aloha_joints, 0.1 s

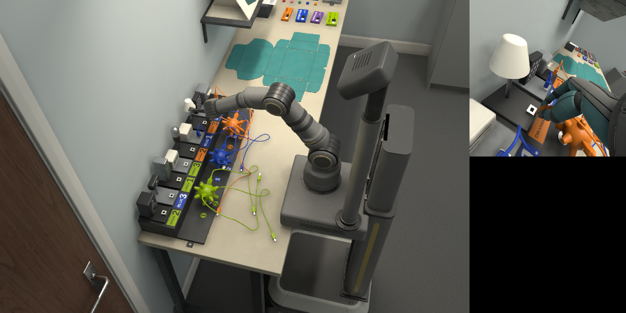R joints -1 31 -13 97 -47 39 123, 556 -180 119, 34 -1 -94, -2 -100 0, 1, tips 9 29 105, 13 49 106, 6 38 54. Torso joints 573. Base. Camera -7 1073 1491, 22 -60 -77, -96 -27 -7
[-0.010, 0.543, -0.224, 1.687, -0.824, 0.677, 2.139, 0.02, 0.009, 0.029, 0.105, 0.013, 0.049, 0.106, 0.006, 0.038, 0.054, 0.573, 0.000, 0.000, 0.000]

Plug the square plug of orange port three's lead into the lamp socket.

[-0.009, 0.547, -0.224, 1.681, -0.825, 0.675, 2.141, 0.00, 0.014, 0.042, 0.101, 0.015, 0.034, 0.101, 0.006, 0.038, 0.054, 0.573, 0.000, 0.000, 0.000]
